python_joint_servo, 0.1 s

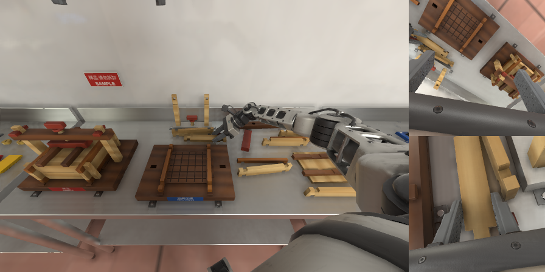R joints 58 51 -74 58 -55 55 -80, 562 -302 19, 31 63 -71, 90 -44 0, 39. L joints 151 -14 -136 42 -11 108 -138, 402 -38 504, 0 0 -100, 0 100 0, 110. Torso joints 408. Base. Head -25 42. Camera 116 -35 488, 67 -32 -67, -42 -91 0
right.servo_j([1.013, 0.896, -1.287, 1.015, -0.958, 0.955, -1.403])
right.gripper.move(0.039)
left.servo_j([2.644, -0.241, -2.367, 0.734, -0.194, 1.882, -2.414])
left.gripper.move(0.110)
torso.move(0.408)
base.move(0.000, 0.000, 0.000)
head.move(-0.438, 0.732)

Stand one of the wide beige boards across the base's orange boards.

right.servo_j([1.065, 0.943, -1.298, 1.095, -0.989, 0.972, -1.322])
right.gripper.move(0.000)
left.servo_j([2.645, -0.240, -2.367, 0.737, -0.194, 1.881, -2.413])
